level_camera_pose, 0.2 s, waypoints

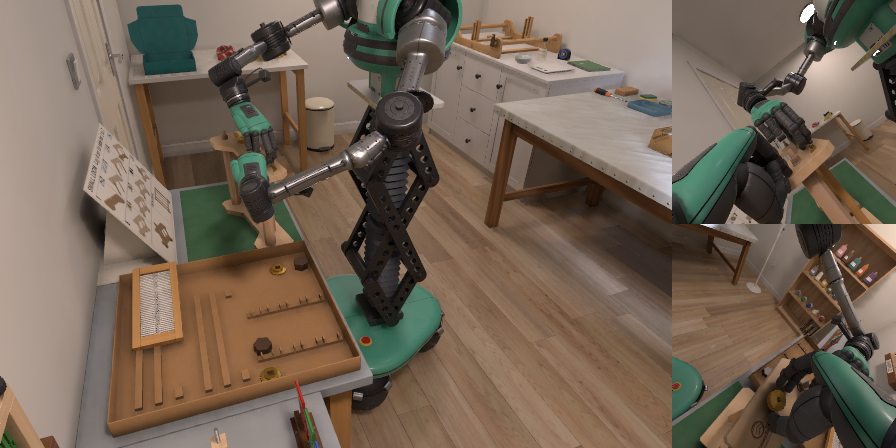R -187 501 1098, 2 100 2, 65 0 -76, 34, tips 15 22 124, 24 71 125, 6 72 126, -10 41 66, -21 39 59. L -189 514 1001, -17 69 71, 17 73 -66, 0, tips 21 -44 81, 17 -51 125, 6 -43 75, -10 -40 66, -23 -39 59. Base. Camera 750, 0 54 84, 100 0 0
R453625524502600502565500424034t500500500i500500500m500500500r500500500l500500500 L453629500483569571517573434000t500500500i500500500m500500500r500500500l500500500 B500500500

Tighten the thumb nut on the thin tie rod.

R453626524502600502565500424034t499500500i501500500m500500499 L453631500484569570517572433000i502513495l500500501
